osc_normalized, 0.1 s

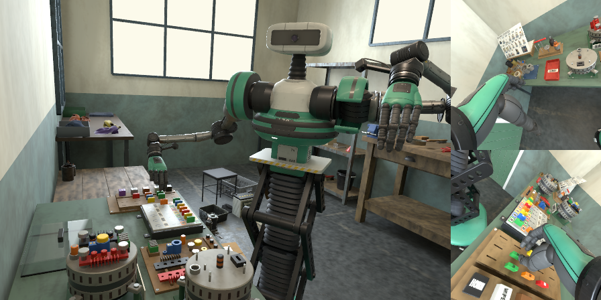R 165 -501 74, 5 7 -100, 58 81 9, 15, tips 15 32 124, 24 62 125, 6 61 125, -10 40 66, -21 39 59. L 379 330 440, 0 0 -100, -100 0 0, 96, tips 15 12 123, 21 -106 124, 4 -106 125, -13 -107 122, -28 -104 102. Base. Camera 1162 345 554, -86 -46 -22, -49 87 6

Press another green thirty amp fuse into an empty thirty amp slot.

[0.000, -0.001, -0.012, 0.000, 0.000, 0.000, 0.70, 0.000, 0.000, 0.000, 0.000, 0.000, 0.000, 0.000, 0.000, 0.000, 0.000, 0.000, 0.000, 0.000, 0.000, 0.000, 0.000, 0.000, 0.000, 0.000, 0.000, 0.000, -1.00, 0.000, 0.000, 0.000, 0.000, 0.000, 0.000, 0.000, 0.000, 0.000, 0.000, 0.000, 0.000, 0.000, 0.000, 0.000, 0.000, 0.000, 0.000]
